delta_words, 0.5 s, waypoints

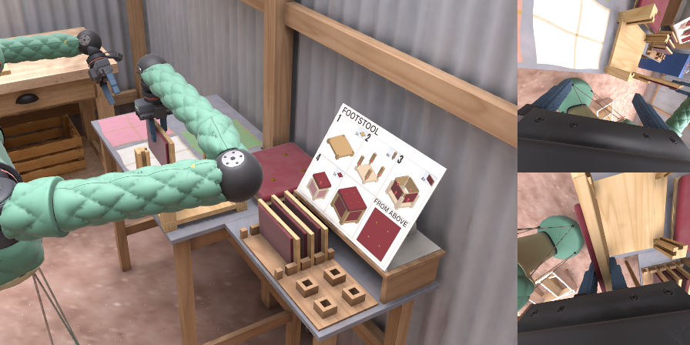R -291 819 1509, -1 100 0, 89 0 46, 21. L -503 852 1862, 43 76 -49, 37 -64 -67, 110. Base. Camera 1103, 0 53 85, 100 -1 0

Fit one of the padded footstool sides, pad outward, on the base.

R left 37 down 17 away 33 tipaway 0 close 21 L right 0 B500500500
